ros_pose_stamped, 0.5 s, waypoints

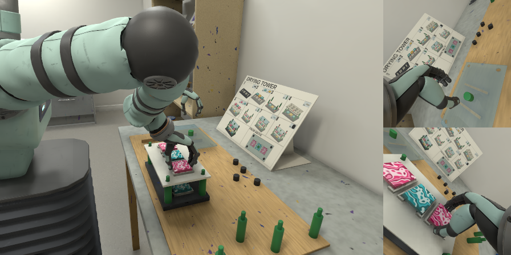R 426 -162 107, 1 0 -100, 100 0 1, 45, tips 13 11 105, 20 68 106, 6 68 105. L 593 184 132, 0 0 -100, -89 46 0, 37, tips 13 -15 104, 20 -64 105, 5 -64 105. Base. Camera 228 -714 450, 35 86 -37, 93 -37 3
right_pose: {position: {x: 0.4259, y: -0.1619, z: 0.1067}, orientation: {x: 0.709, y: 0.705, z: 0.006, w: 0.004}}
right_gripper: {position: 0.0447}
right_thumb: {thumb_x: 0.0127, thumb_y: 0.0107, thumb_z: 0.1047}
right_index: {index_x: 0.0198, index_y: 0.0679, index_z: 0.1055}
right_middle: {middle_x: 0.0058, middle_y: 0.0680, middle_z: 0.1054}
left_pose: {position: {x: 0.5928, y: 0.1837, z: 0.1321}, orientation: {x: -0.519, y: 0.855, z: -0.001, w: 0.001}}
left_gripper: {position: 0.0366}
left_thumb: {thumb_x: 0.0127, thumb_y: -0.0146, thumb_z: 0.1042}
left_index: {index_x: 0.0198, index_y: -0.0637, index_z: 0.1052}
left_middle: {middle_x: 0.0055, middle_y: -0.0639, middle_z: 0.1048}
base: {forward: 0.0000, left: 0.0000, turn_left: 0.000}

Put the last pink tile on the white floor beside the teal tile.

right_pose: {position: {x: 0.4260, y: -0.1621, z: 0.1108}, orientation: {x: 0.709, y: 0.705, z: 0.006, w: 0.004}}
right_gripper: {position: 0.0577}
right_thumb: {thumb_x: 0.0125, thumb_y: 0.0023, thumb_z: 0.1048}
right_index: {index_x: 0.0202, index_y: 0.0757, index_z: 0.1056}
right_middle: {middle_x: 0.0056, middle_y: 0.0758, middle_z: 0.1057}
left_gripper: {position: 0.0365}
left_thumb: {thumb_x: 0.0128, thumb_y: -0.0143, thumb_z: 0.1042}
left_index: {index_x: 0.0198, index_y: -0.0633, index_z: 0.1053}
left_middle: {middle_x: 0.0054, middle_y: -0.0641, middle_z: 0.1049}
base: {forward: 0.0001, left: 0.0000, turn_left: 0.000}
